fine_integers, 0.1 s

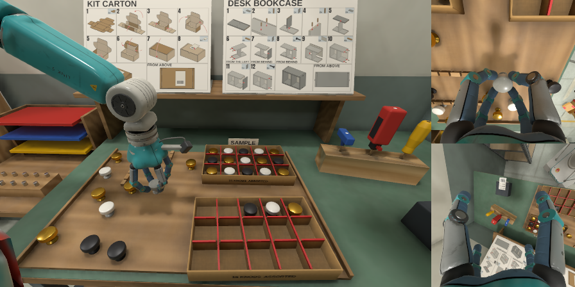R 496 -43 569, 24 -34 -91, 4 94 -34, 126, tips 0 -73 123, 72 0 123, 0 72 123, -72 0 123. L 316 369 85, 0 -1 -100, -13 -99 1, 29, tips 0 21 123, 22 0 123, 0 -21 124, -21 0 123. Base. Head 37 32. Camera 147 54 406, 68 51 -53, 60 -80 0
49553,-4263,56883,7,28471,-5126,12610,0,-7255,12322,7236,0,12328,0,7238,12328,-7237,0,12328,31571,36911,8544,31246,-2067,78,2905,0,2100,12337,2176,0,12346,0,-2145,12369,-2078,0,12292,0,0,0,6465,5602

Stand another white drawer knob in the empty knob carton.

49597,-4292,56868,7,28475,-5122,12610,0,-7253,12323,7235,0,12329,0,7235,12329,-7235,0,12329,33514,32694,8742,31253,-2061,64,1430,0,1409,12078,1253,0,11997,0,-1115,11945,-1255,0,12015,-35,1,-1,6463,5601
